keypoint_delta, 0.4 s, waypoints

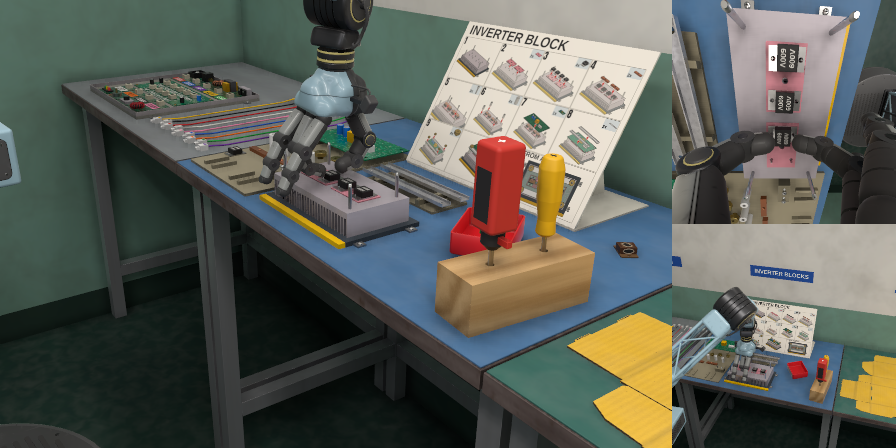R -11 400 1149, -5 100 1, -83 -4 -55, 20, tips 0 -23 158, 30 106 171, 0 20 161, -30 105 171. Base. Camera 457, 0 40 92, 100 0 0

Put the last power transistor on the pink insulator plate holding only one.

R499498501504499503497499498t500499500i500518487m500501500r500519488 B500500500
